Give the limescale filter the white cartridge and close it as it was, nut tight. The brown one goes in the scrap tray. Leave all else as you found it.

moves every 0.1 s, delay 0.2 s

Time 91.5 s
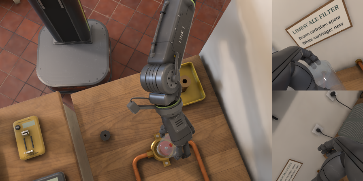C575 R407630288594503465466535413081t513490603i518589604m503590605r489590602l476588586e306650326 L519676260496594467443525578053t513495605i520429606m505430605r491465547l482465543e522638368

L501502498503500503500
L500513499
L499527500
L499542501
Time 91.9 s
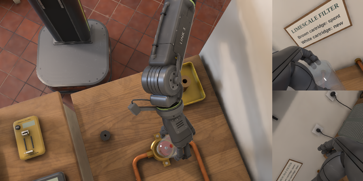C575 R406630288594503465466535413081t513490603i518589604m503590605r489590602l476588586e306650326 L520676259494595469443522579053t513495605i520429606m505430605r491465547l482465543e522638367

L499550501
L499550501
L499544501e497511492
L499534502t500484499r500499500e497507493
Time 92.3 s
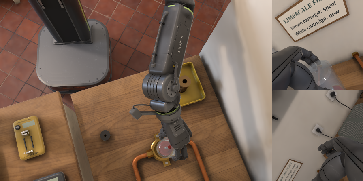C575 R406630288594503465466535413081t513490603i518589604m503590605r489590602l476588586e306650326 L520690259493595470442521579053t513495605i520429606m505430605r491465547l482465543e521641366

L499524502
L498513502
hold
hold
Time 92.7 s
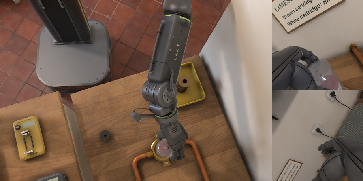C575 R406630288594503465466535413081t513490603i518589604m503590605r489590602l476588586e306650326 L520702259493595470442521579053t512495605i520429606m505430605r491464547l482465543e521645364

hold
L499499501
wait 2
L499499501
L499501502
L499503502
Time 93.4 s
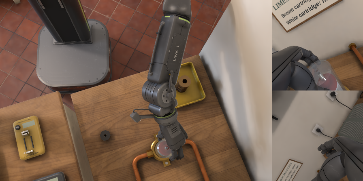C575 R406630288594503465466535413081t513490603i518589604m503590605r489590602l476588586e306650326 L520703259493595470442521579053t512495605i520429606m505430605r491464547l482465543e521645363

L499505501
L499505501
L498504501
hold
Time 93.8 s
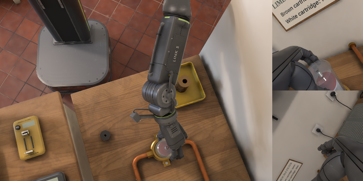C575 R406630288594503465466535413081t513490603i518589604m503590605r489590602l476588586e306650326 L520704259493595470442521579053t512495605i520429606m505430605r491464547l482465543e521646363

hold
L499499501
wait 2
L499499501
L499500501
L499501501
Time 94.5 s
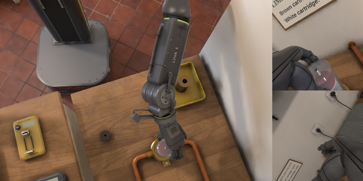C575 R406630288594503465466535413081t513490603i518589604m503590605r489590602l476588586e306650326 L520705259493595470442521579053t512495605i520429606m505430605r491464547l482465543e520646363

L499503501500500501500
L499504502
L499505502
L499506501
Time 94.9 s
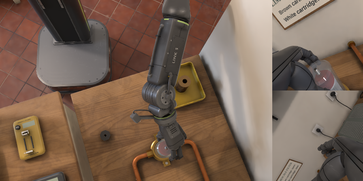C575 R406630288594503465466535413081t513490603i518589604m503590605r489590602l476588586e306650326 L520707259493595470442521579053t512495605i520429606m505430605r491464547l482465543e520646363

L499505501
L499503501
hold
hold
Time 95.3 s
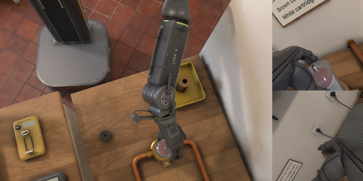C575 R406630288594503465466535413081t513490603i518589604m503590605r489590602l476588586e306650326 L520709259492595470442520579053t512495605i520429606m505430605r491464547l482465543e520647362

hold
L499500501t502485499m500506499
L499500501500502499500t501493500i500504500m500503500
L499500501500504499500t499500500i500499500m500500501
L499500501500504500500t500501500m500499500
Lt499501500i500499500m500498500
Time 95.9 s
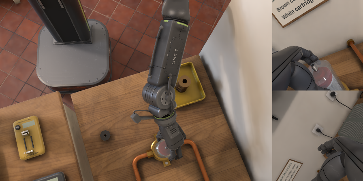C575 R406630288594503465466535413081t513490603i518589604m503590605r489590602l476588586e306650326 L520709259492595470443521580054t513496605i520429606m505429605r491464547l482465543e520647362

L499499501t500502500i500498500m500498499
Lt500503500i500497500m500497500
Lt500503500
Lt500501500i500497500m500496500r500502502l500502502
L499494501t500499500r500502505l500502505
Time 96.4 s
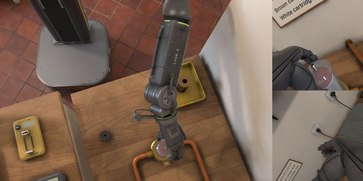C575 R406630288594503465466535413081t513490603i518589604m503590605r489590602l476588586e306650326 L520709259491595470445520581061t513499605i520425606m505426605r491464547l482465543e520647363

L499486501t500499500r500501505
L495475502501501499500t500496500i500504500m500505500r500500506l501500505
L487466503503504498500t500491500
L473469506505507497500t500496500i500504500m500505500
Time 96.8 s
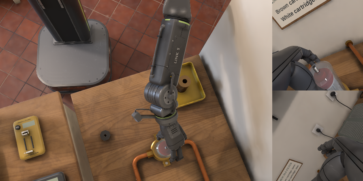C575 R407630288594503465466535413081t513490603i518589604m503590605r489590602l476588586e306650326 L520707259491595470445520581063t513499605i520423606m505423605r492466552l482467547e520647363

L457481510507511496500t500497500i500504500m500504500e498487498
L445496513508513496500t500497500i500504500e496491493
L439508515509514495500t500498500i499500500m500501500e493493487
L438517515509514495500t500492500i499502500m500504500r500500499l500500499e491497483
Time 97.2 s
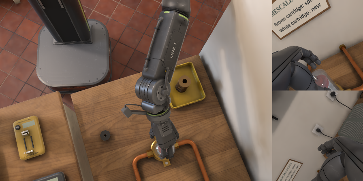C575 R406630288594503465466535413081t513490603i518589604m503590605r489590602l476588586e305650326 L510699261493597476453517587051t513493605i520429606m505430605r492466555l482467550e521643364

L439523515509513495500t500500499i500500499m500501500r500501500l500501500e489499480
L441528515509513496500t500495500i500504500m500503500r500500499l500500499e486500476
L444532514509512496500t500502500i500501500m500499500r500500501l500500501
L448537513508512496500
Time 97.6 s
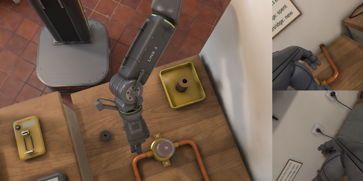C575 R406630288594503465466535413081t513490603i518589604m503590605r489590602l476588586e306650326 L491704266495599487468511594044t513489604i520431605m505432605r492467555l482467550e519642360

L453543512508511497500
L463543510506509497500
L476538507504507498500
L487528504
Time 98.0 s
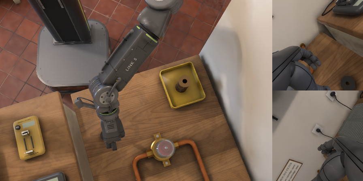C575 R406630288594503465466535413081t513490603i518589604m503590605r489590602l476588586e306650326 L474717270499600497481503598045t513489605i519432605m505432605r492466556l482467550e513644351

L494515503501502500500
hold
L499501501
hold
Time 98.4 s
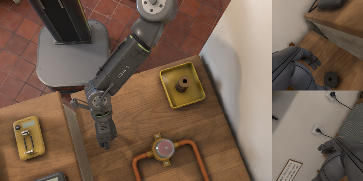C575 R406630288594503465466535413081t513490603i518589604m503590605r489590602l476588586e306650326 L469726271500600500486500599045t513490605i519432605m505432605r492466556l482467550e510648347

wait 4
L500499501
hold
hold
L500507501t500497500i500501500m500501500
L499515501t500492500i500504500m500504500r500500498l500500499e494506493
L498520502t500497500i500501500m500501500r500500499
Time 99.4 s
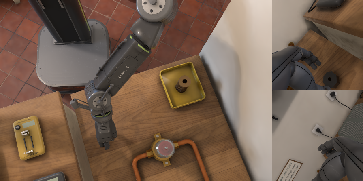C575 R406630288594503465466535413081t513490603i518589604m503590605r489590602l476588586e306650326 L469726271500600500486500599045t513490605i519432605m505432605r492466556l482467550e510648347

L498520502t500502500
L498515501r500500501
L499511501t500497500i500503500m500503500l500500501
L499507501i500505500m500505500
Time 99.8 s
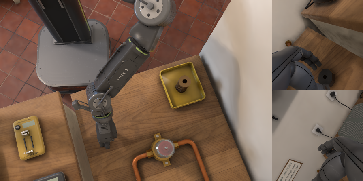C575 R406630288594503465466535413081t513490603i518589604m503590605r489590602l476588586e306650326 L469732271500600500486500599040t513486605i519434605m505433605r492466555l482467550e509651345

L500505501t500495500m500505500
Lt500495500i500505500m500505500
Lt500498500i500502500m500505500
Lm500501500
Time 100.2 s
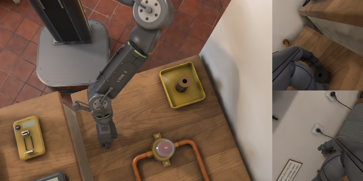C575 R406630288594503465466535413081t513490603i518589604m503590605r489590602l476588586e306650326 L469735271500600500486500599034t513484605i519437605m505437605r492466556l482467550e508652344

Lt500492498i500503499m500502499r500500499l501500499
Lt501485497i500506499m500505498r500500497l501500498
Lt501484496i499507499m500506498
L500494501i499508499m500508498l501500498
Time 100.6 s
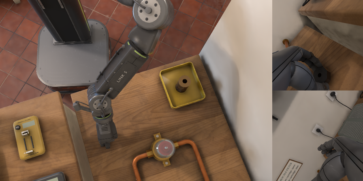C575 R406630288594503465466535413081t513490603i518589604m503590605r489590602l476588586e306650326 L469736271500600500486500599031t513482605i520439605m505439605r492466555l482467550e508653344

L500484501r500500498l501500498
L504469500500497500500r500500498
L511455499500494500500i499508498r500500498l500500498e507478508
L520447496500490500500e509474511
